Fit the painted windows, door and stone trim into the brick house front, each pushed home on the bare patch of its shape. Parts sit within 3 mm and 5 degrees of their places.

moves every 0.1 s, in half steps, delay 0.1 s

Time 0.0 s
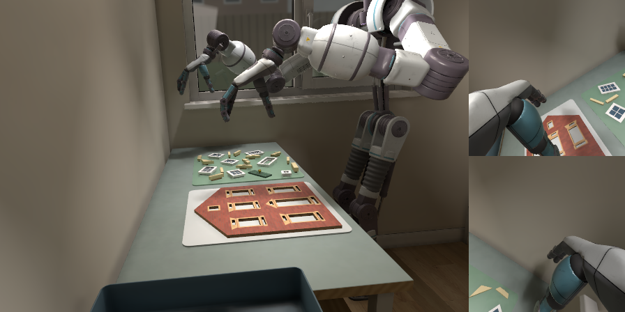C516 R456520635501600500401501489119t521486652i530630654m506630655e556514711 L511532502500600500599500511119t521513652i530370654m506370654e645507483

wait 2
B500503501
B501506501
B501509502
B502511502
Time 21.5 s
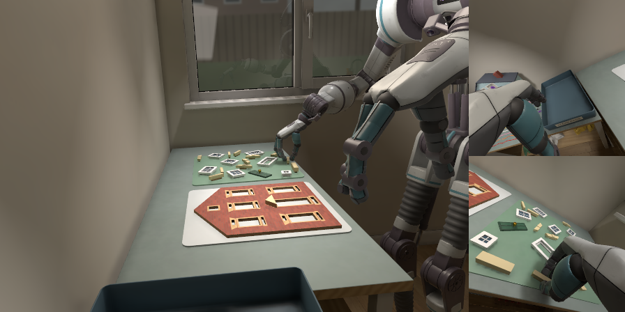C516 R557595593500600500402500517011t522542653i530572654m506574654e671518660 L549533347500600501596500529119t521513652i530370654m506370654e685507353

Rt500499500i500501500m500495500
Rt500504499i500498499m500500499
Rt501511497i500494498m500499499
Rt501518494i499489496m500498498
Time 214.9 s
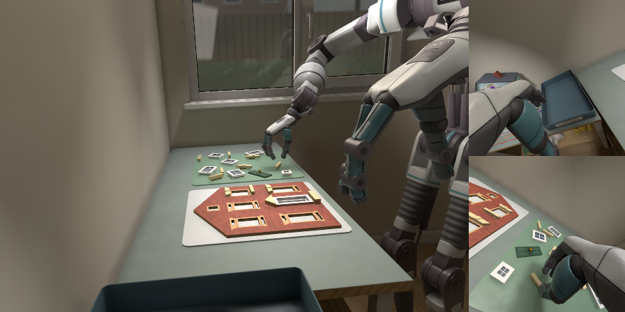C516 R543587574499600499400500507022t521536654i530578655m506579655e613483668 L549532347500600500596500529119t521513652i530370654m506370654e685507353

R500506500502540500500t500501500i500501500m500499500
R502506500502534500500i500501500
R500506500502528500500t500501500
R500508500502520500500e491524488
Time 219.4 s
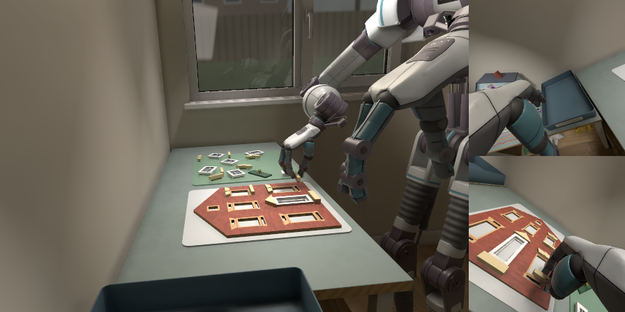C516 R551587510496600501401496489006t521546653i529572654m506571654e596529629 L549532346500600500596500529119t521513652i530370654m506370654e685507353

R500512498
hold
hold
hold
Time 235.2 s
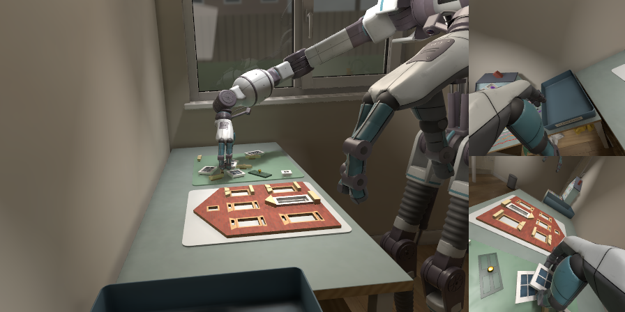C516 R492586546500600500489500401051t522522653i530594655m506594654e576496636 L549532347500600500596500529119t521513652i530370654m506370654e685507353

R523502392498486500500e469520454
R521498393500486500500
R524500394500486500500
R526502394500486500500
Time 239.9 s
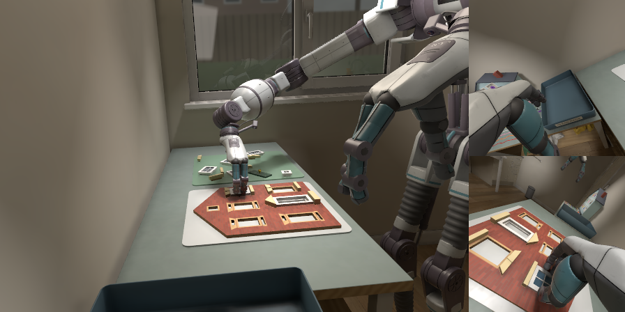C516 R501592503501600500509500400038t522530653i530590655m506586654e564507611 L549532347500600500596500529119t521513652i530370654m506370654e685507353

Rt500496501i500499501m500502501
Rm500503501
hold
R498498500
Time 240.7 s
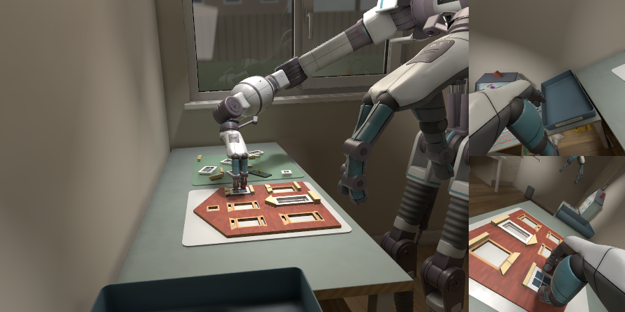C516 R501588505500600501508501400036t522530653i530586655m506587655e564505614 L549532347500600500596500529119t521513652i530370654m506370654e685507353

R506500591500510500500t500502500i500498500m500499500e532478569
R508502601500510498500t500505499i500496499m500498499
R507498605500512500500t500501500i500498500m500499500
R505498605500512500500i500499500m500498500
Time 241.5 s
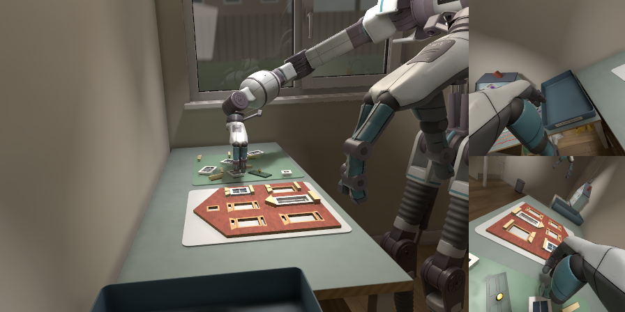C516 R504588543500600501493501400024t522536653i530580655m506581654e580495641 L549532347500600500596500529119t521513652i530370654m506370654e685507353

R507502605500512500500
R506500603500512500500
R506502591500510500500
R504506573500508500500
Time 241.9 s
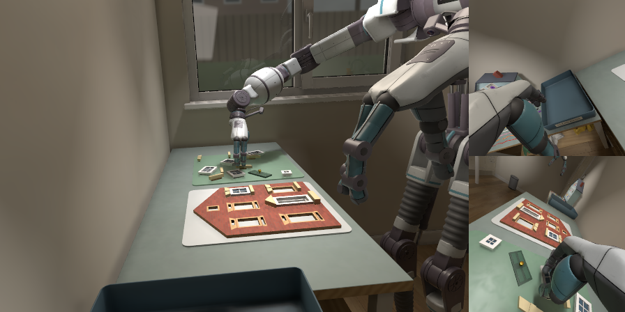C516 R505587564500600500485500401024t522536653i530580655m506581654e589489652 L549532347500600500596500529119t521513652i530370654m506370654e685507353

R504512546
R501512524500502498500
R499508506
R498504500
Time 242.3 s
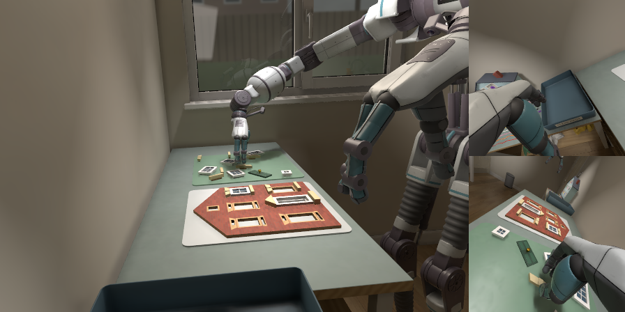C516 R506589575501600499481500402024t522536653i530580655m506581654e593487656 L549532347500600500596500529119t521513652i530370654m506370654e685507353

hold
hold
hold
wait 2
R500506500
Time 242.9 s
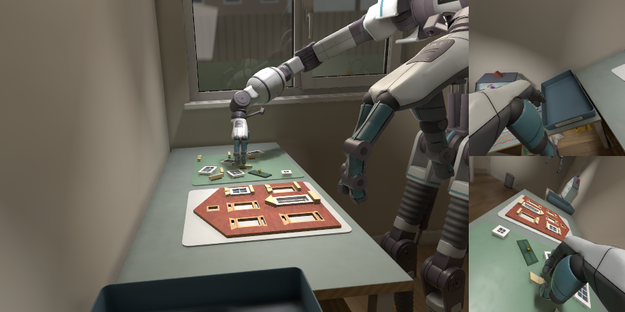C516 R506590575501600500481500402024t522536653i530580655m506581654e593487655 L549532347500600500596500529119t521513652i530370654m506370654e685507353

R502514500
R502520500
R500522500t500501500i500497500m500498500
R498518500502500502500t500505500i500494500m500495500
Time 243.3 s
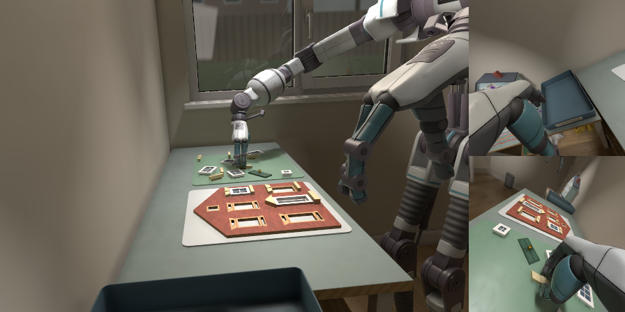C516 R506593575501600500481500402024t522536653i530580655m506580654e593489655 L549532347500600500596500529119t521513652i530370654m506370654e685507353

R500514500m500495500
Rt500505500i500494500m500495500e496496499
R500504500t500505500i500494500m500495500
R500502500t500499500i500499500m500498500
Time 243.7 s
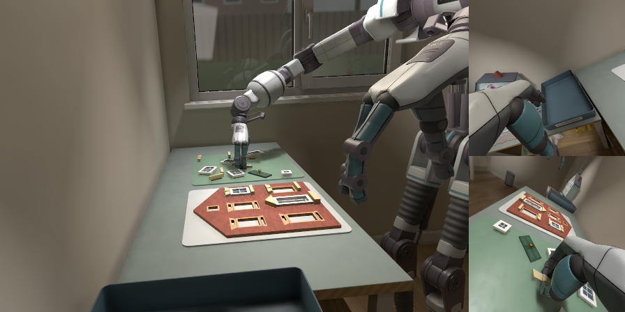C516 R506595575501600501481501402014t522540654i530574655m506575655e592490654 L549532347500600500596500529119t521513652i530370654m506370654e685507353

Rt500507498i500495498m500499499
Rt501514495i500492496m500497498
Rt502519494i500488496m500496498
hold
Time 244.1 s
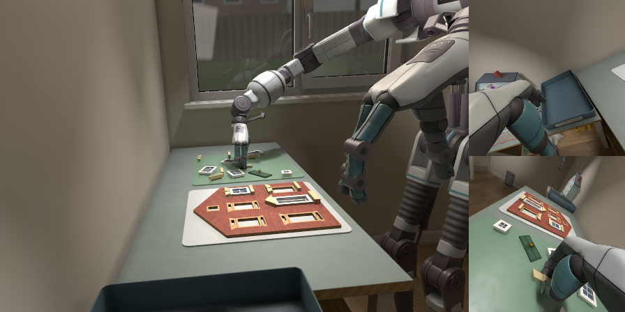C516 R506595575501600501481501402012t522541653i530573655m506574654e592489654 L549532347500600500596500529119t521513652i530370654m506370654e685507353

Rm501495498
Ri499488496
hold
R500498500
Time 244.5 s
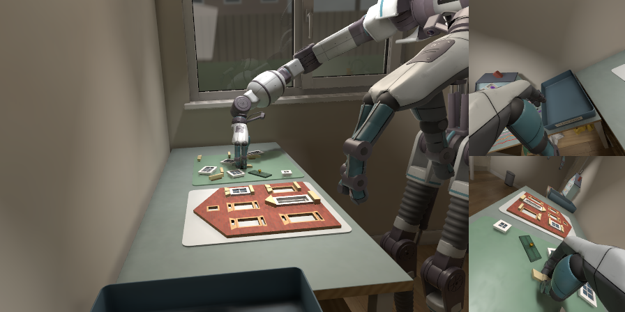C516 R506595575501600501481501402011t522542653i530572655m506574654e592489654 L549532347500600500596500529119t521513652i530370654m506370654e685507353

R500484500
R499466496498502500500
R497452476498510500500
R495452452500518500500
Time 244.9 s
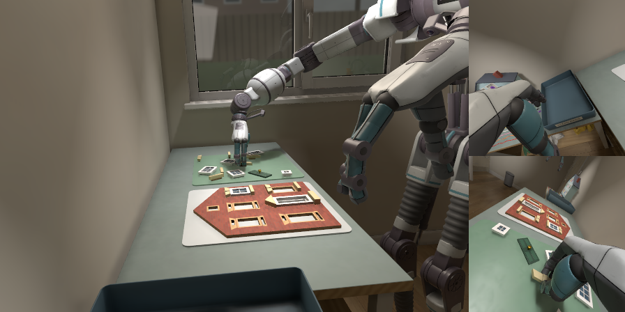C516 R506591575500600500480500402011t522542653i529572655m506574654e593488655 L549532347500600500596500529119t521513652i530370654m506370654e685507353

R491466424500528500500
R487484405498536500500
R489498394498540500500
R488500392498540500500e464516465
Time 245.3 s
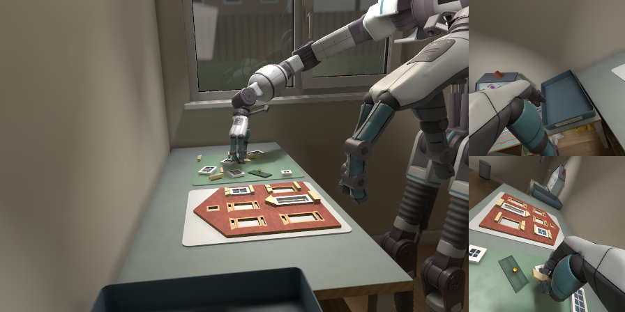C516 R504585559501600500460500408011t522542653i529572655m506574654e590487654 L549532347500600500596500529119t521513652i530370654m506370654e685507353

R488500392498540502500
R486500392498540502500
R489502394500540502500
R486500392500542502500
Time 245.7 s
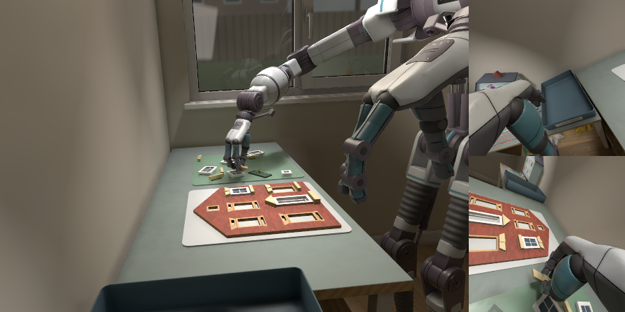C516 R501585537500600499436500423011t522542653i529572655m506574654e583492646 L549532347500600500596500529119t521513652i530370654m506370654e684507353

R486500392500542502500
R487502394500542502500
R487502394500540502500
R487502394501540504500
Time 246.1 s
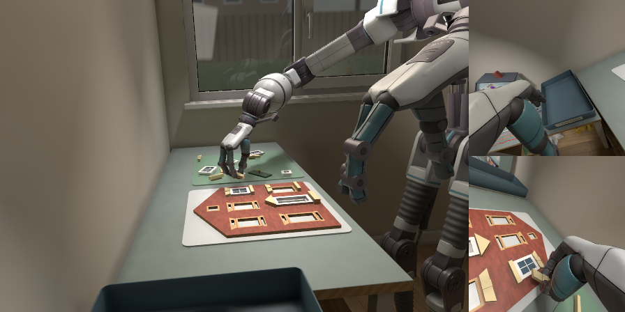C516 R498585516500600499416500445011t522542653i529572655m506574654e577505632 L549532347500600500596500529119t521513652i530370654m506370654e685507353

R487502394501542504500e470562394
R486502392500542502500
R486502392502540502500
R489508396502540502500
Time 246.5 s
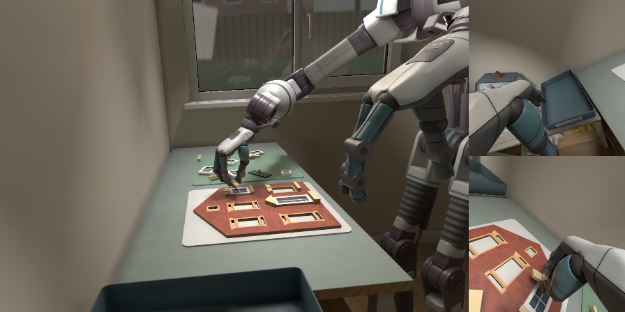C516 R495585494499600499404499471011t522542653i529572655m506574654e571518611 L549532347500600500596500529119t521513652i530370654m506370654e685507353

R490516410502536502500e484540383
R492524428502528502500e490530402
R494528456502516502500e496520437
R498526480500508502500
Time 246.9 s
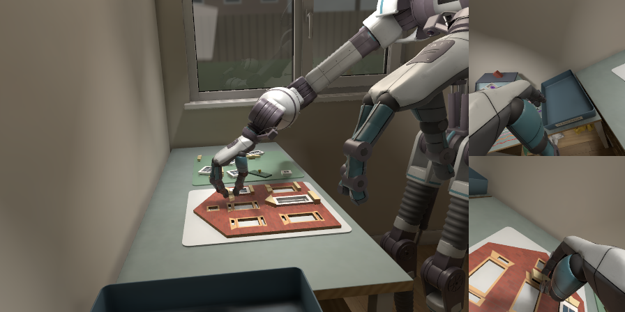C516 R493588477499600500400499493011t522542653i529572655m506574654e568526588 L549532346500600500596500529119t521513652i530370654m506370654e685507353

R500516498
hold
hold
hold
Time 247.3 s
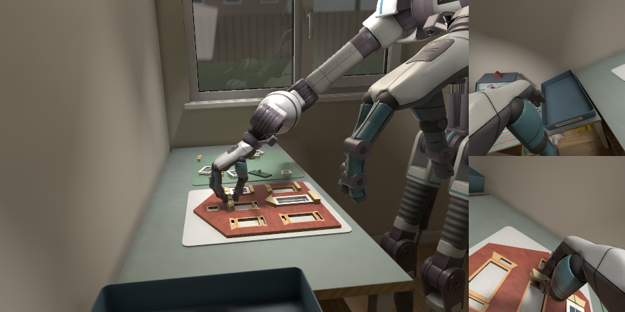C516 R493590476498600500400498495011t522542653i529572655m506574654e568528584 L549532347500600500596500529119t521513652i530370654m506370654e685507353

hold
R500502500
hold
hold
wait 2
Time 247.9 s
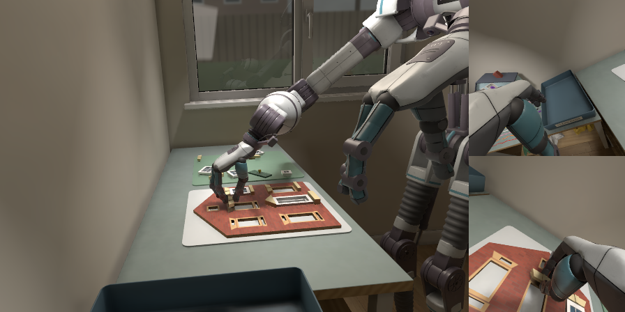C516 R493591476498600500400498495011t522542653i529572655m506574654e568528584 L549532347500600500596500529119t521513652i530370654m506370654e685507353

R500502500
R500504502502498500500
R498506502
R496506501
R496506501
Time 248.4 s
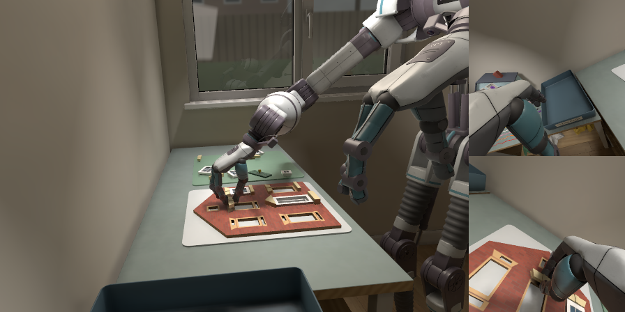C516 R493592476498600501400498494011t522542653i529572655m506574654e568528584 L549532347500600500596500529119t521513652i530370654m506370654e685507353

R498506500
R496506501
R496506501
R498508502
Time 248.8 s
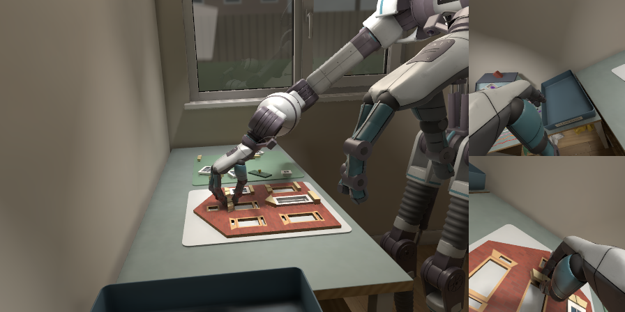C516 R492593476498600501400498494011t522542653i529572655m506574654e568528584 L549532347500600500596500529119t521513652i530370654m506370654e685507353

R500508500
R500506500
R500508500
Rt503517495i500487495m499496498
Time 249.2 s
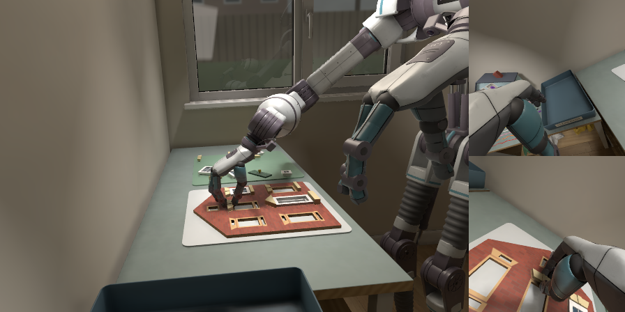C516 R492594477498600501400498494011t522542653i529572655m506574654e568529583 L549532347500600500596500529119t521513652i530370654m506370654e685507353

hold
hold
R502504500500500500500
Rt502513496i500491497m500497499
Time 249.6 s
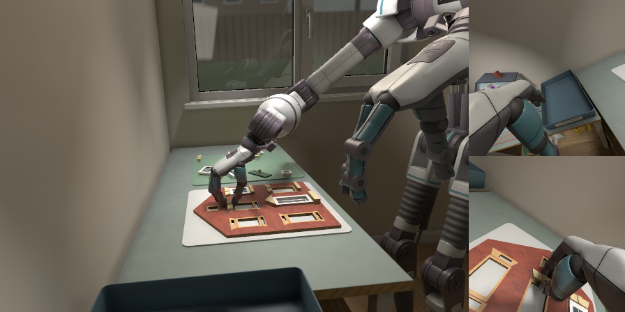C516 R492594477498600501400498494011t522542653i530572655m505573654e569529583 L549532347500600500596500529119t521513652i530370654m506370654e685507353

Rt501504499i500497499m500499500
R500502500t500499500i500501500m500501500
hold
Rt500499500i500501500m500501500
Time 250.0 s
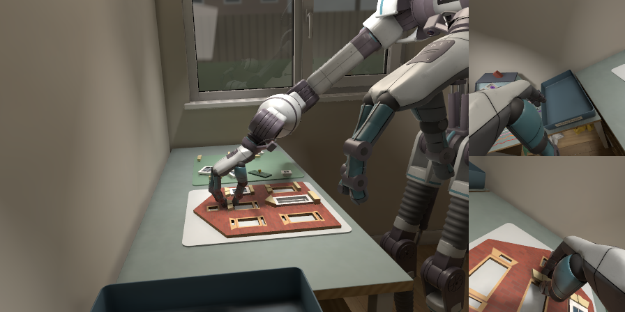C516 R492594477498600501400498494014t522540653i530573655m505575654e569529584 L549532347500600500596500529119t521513652i530370654m506370654e685507353

Ri500501500m500501500
Rt500498500i500504500m500503500
R500498500t500496500i500505500m500504500
R500490500i500506500m500502500
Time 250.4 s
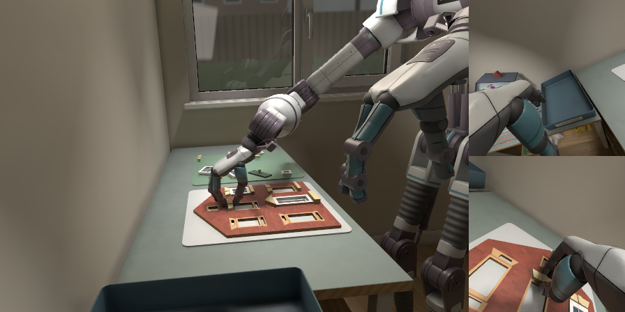C516 R492594477498600501400498494017t522538653i530574654m505576654e569529584 L549532347500600500596500529119t521513652i530370654m506370654e685507353

R500478500t500499500m500501500
R500470500
R500480500m501501500
R500492500
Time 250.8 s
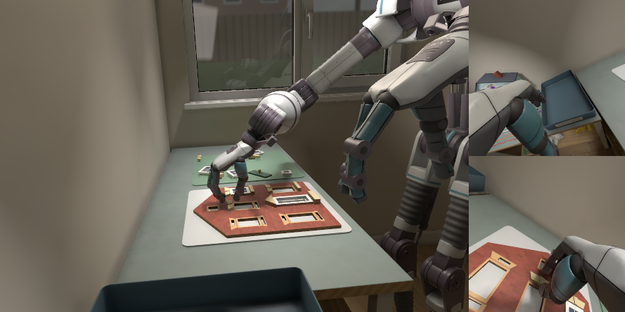C516 R492590476498600501400498494022t522536653i530579654m505578654e568528584 L549532347500600500596500529119t521513652i530370654m506370654e685507353

hold
hold
R496492509
R493486524t500499500i500501500m500501501e497486521
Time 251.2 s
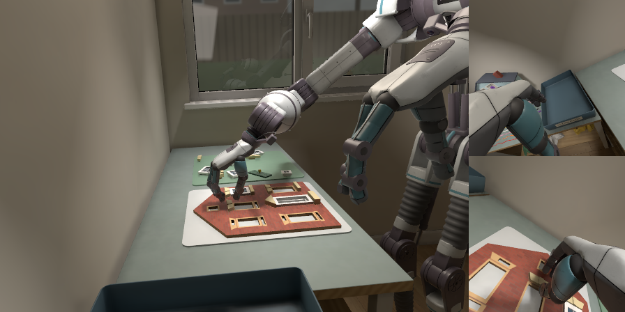C516 R492589477498600501400498494023t522536653i530580654m506579654e568528584 L549532347500600500596500529119t521513652i530370654m506370654e685507353

R487488550e499482541
R481496572e505484558
R478504593500502498500e510484574
R474500604e513480579
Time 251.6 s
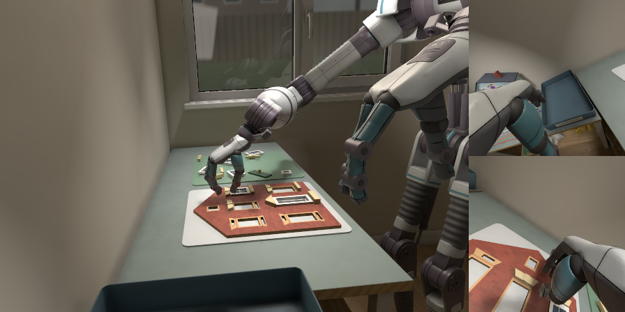C516 R489588488498600501400498494025t522536653i530580654m506580655e568525592 L549532347500600500596500529119t521513652i530370654m506370654e685507353

R469496609e516474580
R471500609e519474578
R473502608500502500500e519472576
R471500611
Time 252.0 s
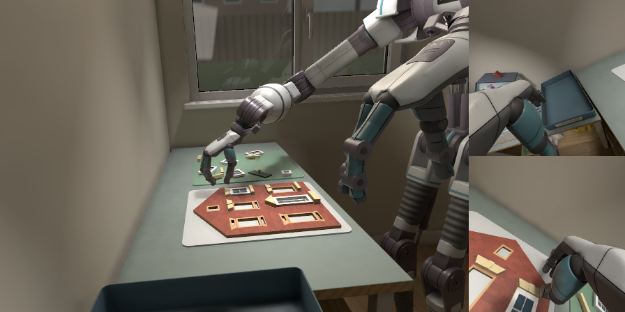C516 R484588510498600501400498495025t522535653i530580654m506580655e571520608 L549532347500600500596500529119t521513652i530370654m506370654e685507353

R471500611500502498500
R471500611500502498500
R471498609e520466561
R471498609500502500500e519464557
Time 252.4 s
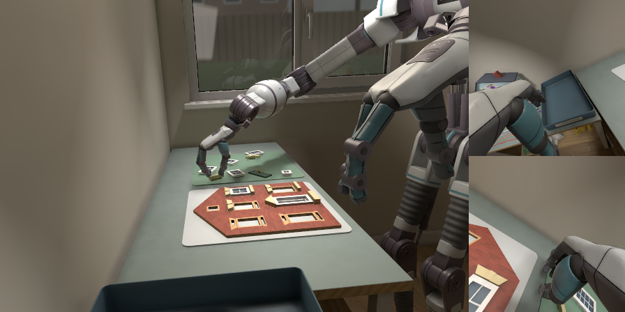C516 R478588532499600501400499497025t522535653i530580654m506580655e576515622 L549532347500600500596500529119t521513652i530370654m506370654e685507353

R471498609e518464553
R471500609e519466549
R471502609
R471498609500502500500
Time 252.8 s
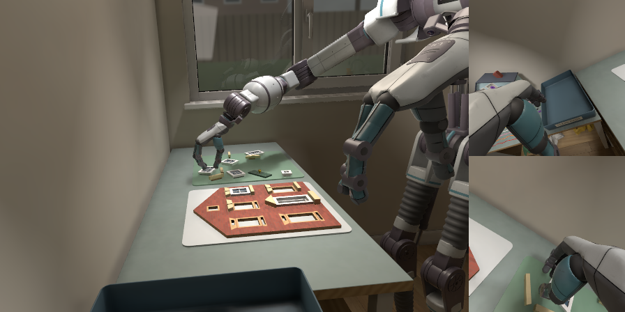C516 R472588555499600501400499497025t522535653i530580654m506580655e580507633 L549532347500600500596500529119t521513652i530370654m506370654e685507353

R471500609
R471500609500502498500
R471500609
R471498611500502500500e511468530
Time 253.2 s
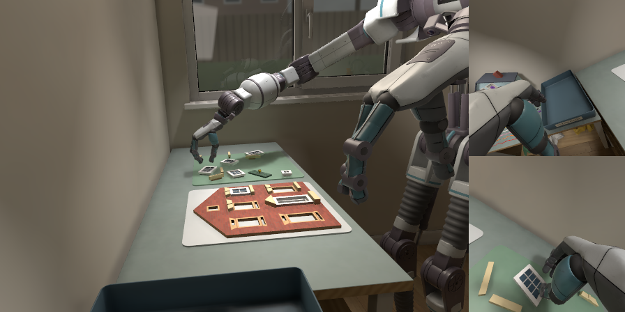C516 R466588577500600500400500499025t522535653i530580654m506580655e584502641 L549532347500600500596500529119t521513652i530370654m506370654e685507353

R471498609
R471498611500502500500
R471500609
R471500609500502500500
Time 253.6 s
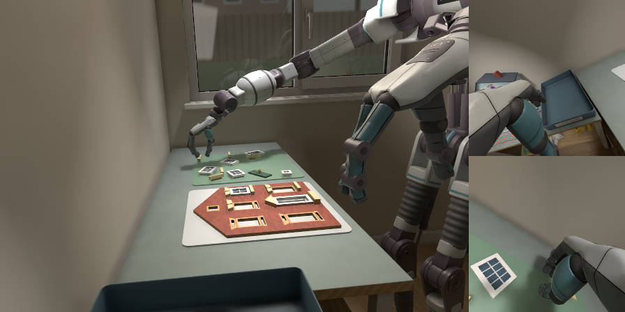C516 R460587599500600500400500499025t522535653i530580654m506580655e586496646 L549532347500600500596500529119t521513652i530370654m506370654e685507353

R476504593
R480504574
R486508548
R492510526
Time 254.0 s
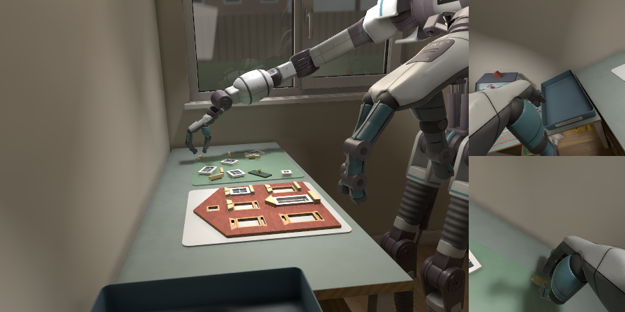C516 R456588617501600500400501500025t522535653i530580654m506580655e586495647 L549532347500600500596500529119t521513652i530370654m506370654e685507353

R498510509
hold
hold
R500500500
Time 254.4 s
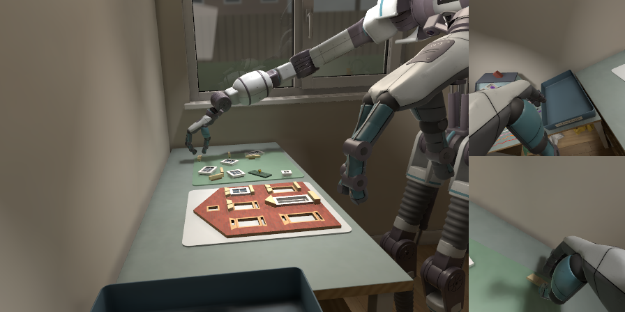C516 R455589619500600500400500500025t522535653i530580654m506580655e586495647 L549532347500600500596500529119t521513652i530370654m506370654e685507353

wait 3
R500508500500502500500
R500514500500504500500
R500522500
R500524500500502500500t500502500i500499500m500497500e494504491
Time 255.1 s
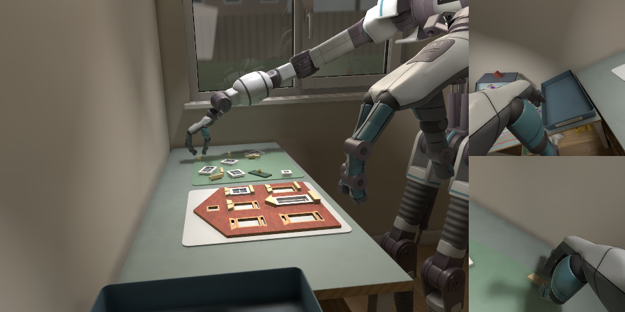C516 R455591619500600500400500502025t522535653i530580654m506580655e586497646 L549532347500600500596500529119t521513652i530370654m506370654e685507353

R500522500t500506500i500496500m500494500
R500514500
R502510502t500505500i500495500m500494500
Rt500505500i500495500m500494500
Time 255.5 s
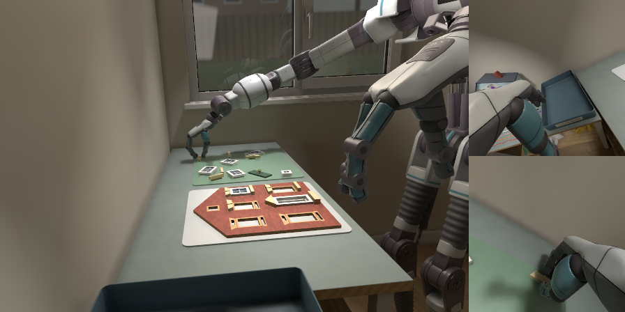C516 R455595619500600500400500502016t522540653i530578655m506575655e585497645 L549532347500600500596500529119t521513652i530370654m506370654e685507353

R498500500t499500500i499500500m500499500
Rt500507498i500497499m500498499
Rt501514495i500493497m500497497
Rt502518494i500490497m500494497
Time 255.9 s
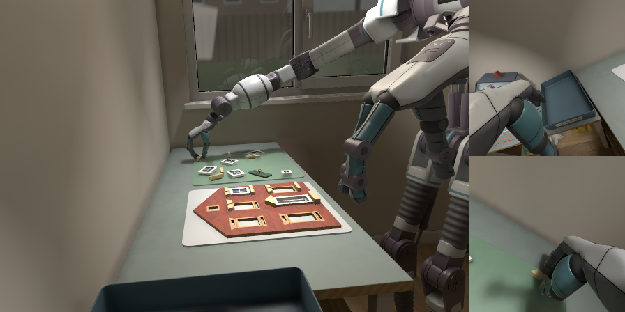C516 R455595619500600500400500502013t521541654i529576655m506573655e585497644 L549532347500600500596500529119t521513652i530370654m506370654e685507353

Ri500490497
Rt501517495i500489497m500493497
Rt501516495
hold
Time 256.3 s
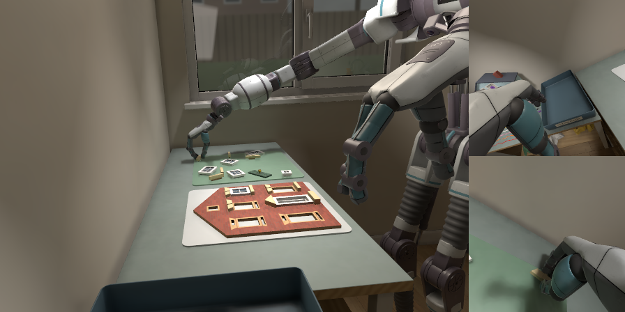C516 R455596619500600500400500502011t522543653i530575654m506573655e585497644 L549532347500600500596500529119t521513652i530370654m506370654e685507353

R500498500
R502484500
R502466498
R507450484500492500500
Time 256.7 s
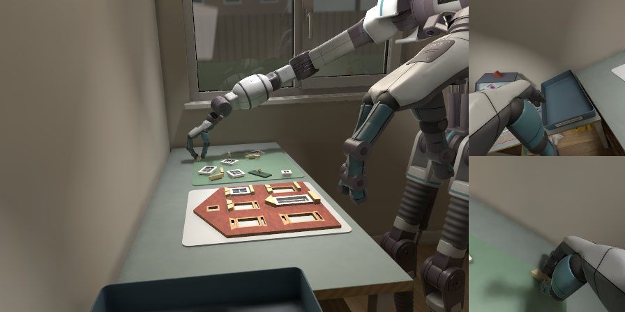C516 R455595619500600500400500502011t521543653i530575655m505573655e585497645 L549532347500600500596500529119t521513652i530370654m506370654e685507353

R515446466500480500500
R525462447500470500500
R529480436500464500500
R531498430500460498500
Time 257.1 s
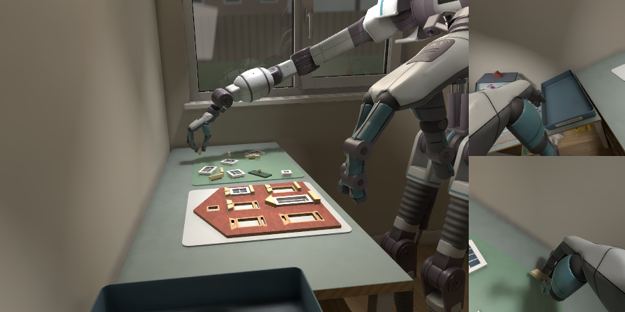C516 R458585613500600500400500490011t521543653i530575655m505573655e587492649 L549532347500600500596500529119t521513652i530370654m506370654e685507353

R530500430500458498500
R531500430498458500500
R531500428498458500500
R531500430498460498500
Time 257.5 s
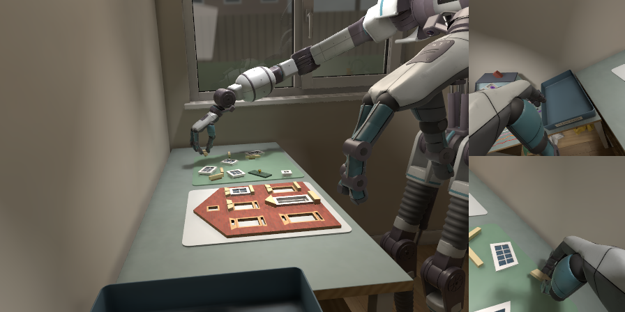C516 R464584599500600501407500463011t521543653i530575655m505573655e588492650 L549532347500600500596500529119t521513652i530370654m506370654e685507353

R531500428498460498500e490504492
R531502428500460500500
R531502428500458500500
R531500428498458498500
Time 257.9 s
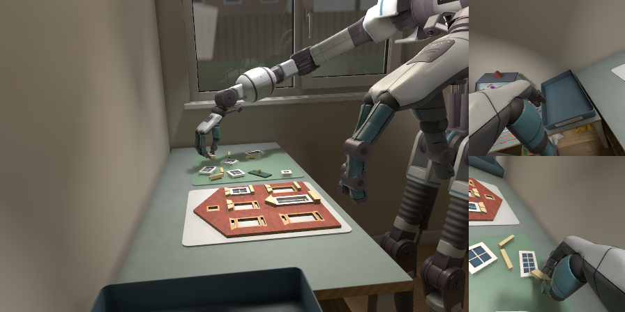C516 R471585584499600500422500438011t521543653i530575655m505573655e587493649 L549532347500600500596500529119t521513652i530370654m506370654e685507353

R532500431498460498500
R531502430500460498500
R531502430500460498500
R531500428500460498500
